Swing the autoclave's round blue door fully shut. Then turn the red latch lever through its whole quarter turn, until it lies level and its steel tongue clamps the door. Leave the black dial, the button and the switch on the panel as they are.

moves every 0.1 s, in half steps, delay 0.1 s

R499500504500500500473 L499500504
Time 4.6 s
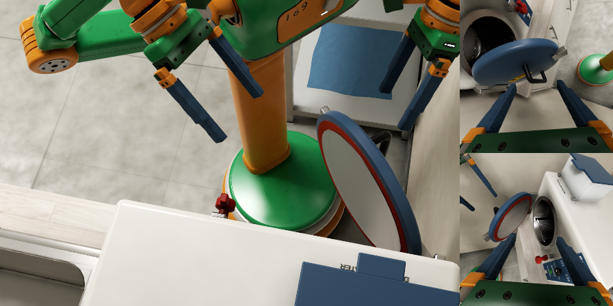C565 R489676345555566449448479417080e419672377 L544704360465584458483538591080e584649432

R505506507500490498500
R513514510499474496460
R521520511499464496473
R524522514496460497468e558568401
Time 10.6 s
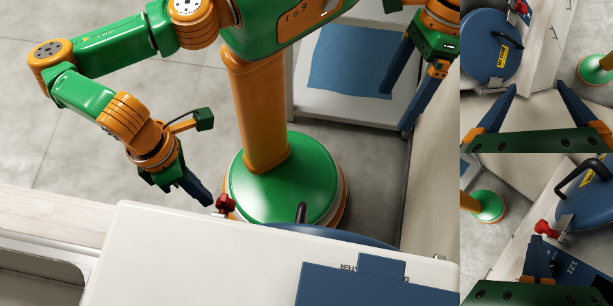C565 R472723333533593486526477406000e418685375 L543704360465584459483538591080e583649432

hold
hold
R500500502
R508498499
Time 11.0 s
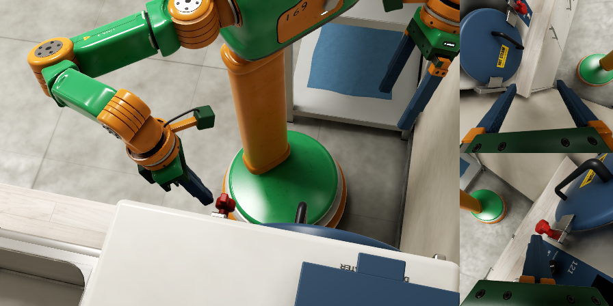C565 R472722334533593486526477406000e418685375 L543704360465584458483538591080e583649432

R521494497
R529490496
R533488497
R537486495
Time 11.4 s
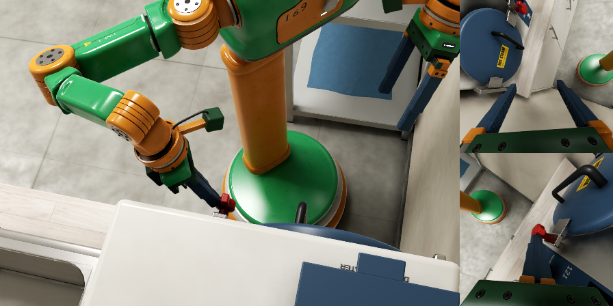C565 R475721332532594486526477406000e419685371 L543704360465584458483538591080e583649432

R541488496
R541496496
R539506497
R529516498
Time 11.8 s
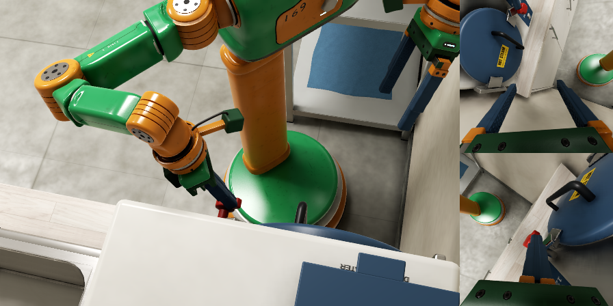C565 R483720331532594486526477406000e423684365 L544704360465584458483538591080e584649433

R518524499
R514522498
hold
hold
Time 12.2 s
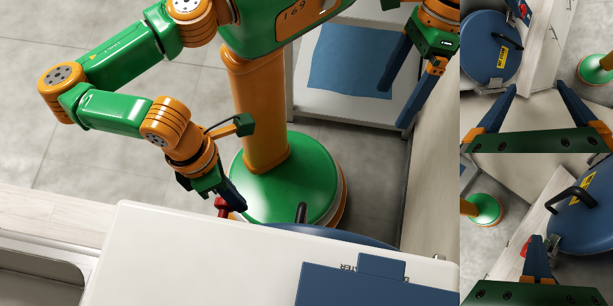C565 R485723331533593485525476406000e425684362 L543703361465584458483538591080e583648432

hold
hold
R516488514
R526464534502498498540
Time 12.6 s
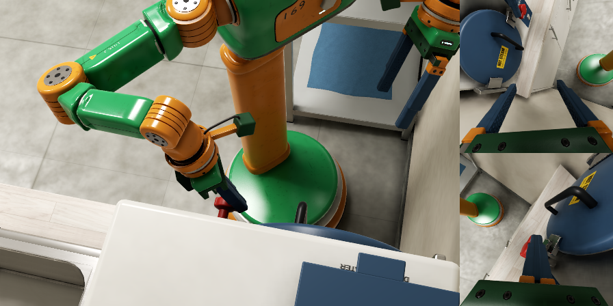C565 R486722331533593486526477406000e425684362 L543704360465584458483538591080e584649432

R541450556500498498540
R546450575500500500540
R545454581500500500540 L497498508
R540462572502500498540
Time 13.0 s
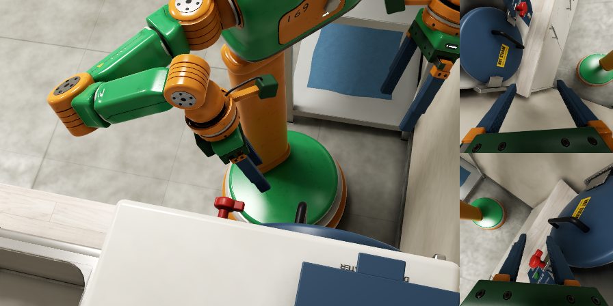C565 R494713342532593485526476406050e429682357 L544704360465584459483538591080e584649433

R524478544502500498521
hold
hold
hold
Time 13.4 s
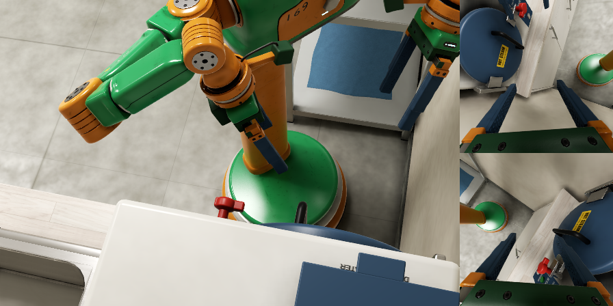C565 R499709349533593485525476406080e435679352 L544704360465584458483538591080e583649432

hold
hold
R501498506
R501498508
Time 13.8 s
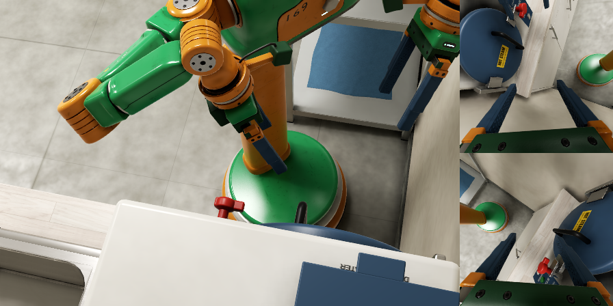C565 R498709349533593486526477406080e435679352 L543704360465584458483538591080e583649433

hold
hold
hold
hold
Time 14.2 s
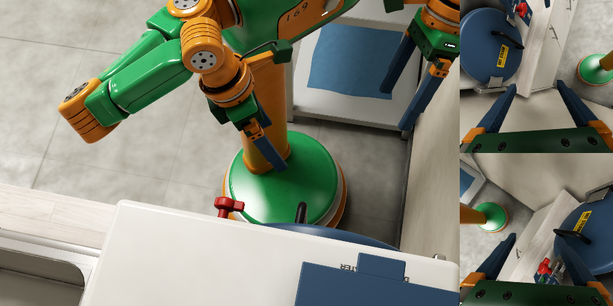C565 R498709350533593486526477406080e435679352 L544704360465584458483538591080e583649433

hold
hold
hold
hold
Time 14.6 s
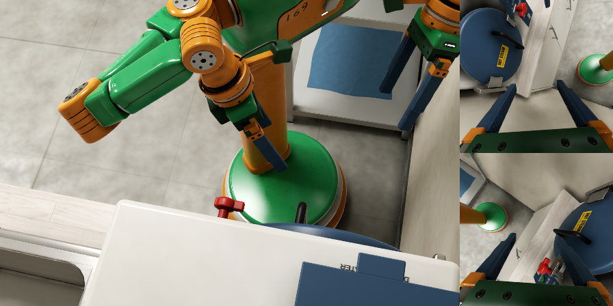C565 R498709350533593486526477406080e435679352 L544704360465584458483538591080e583649433

hold
hold
hold
hold
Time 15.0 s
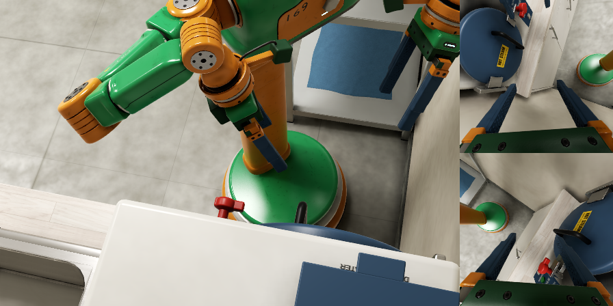C565 R498709350533593486526477406080e435679352 L544704360465584458483538591080e583649433

done
